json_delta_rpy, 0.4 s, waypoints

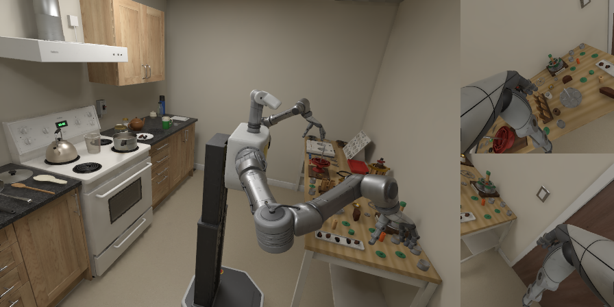R 589 -390 1243, 0 0 -100, 95 30 0, 104, tips 9 -10 133, 25 112 135, 6 113 135, -11 113 131. L 404 520 1302, 0 0 -100, -100 0 0, 104, tips 9 10 133, 25 -112 135, 7 -113 135, -11 -113 131. Base. Camera 172 -1160 1772, -18 91 -37, 97 23 9

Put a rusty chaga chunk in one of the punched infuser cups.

{"right": {"position": {"x": 0.7, "y": -0.2, "z": -0.5}, "rotation": {"roll": 0.1, "pitch": 0.1, "yaw": 0.0}, "thumb": {"thumb_x": 0.0, "thumb_y": 0.2, "thumb_z": 0.1}, "index": {"index_x": 0.0, "index_y": -0.1, "index_z": 0.0}, "middle": {"middle_x": 0.1, "middle_y": -0.1, "middle_z": 0.0}, "ring": {"ring_x": 0.0, "ring_y": -0.2, "ring_z": 0.0}}, "left": {"position": {"x": 0.7, "y": -0.1, "z": -0.1}, "rotation": {"roll": 0.1, "pitch": 0.0, "yaw": 0.0}}, "base": {"forward": 12.8, "left": 45.4, "turn_left": -0.3}}
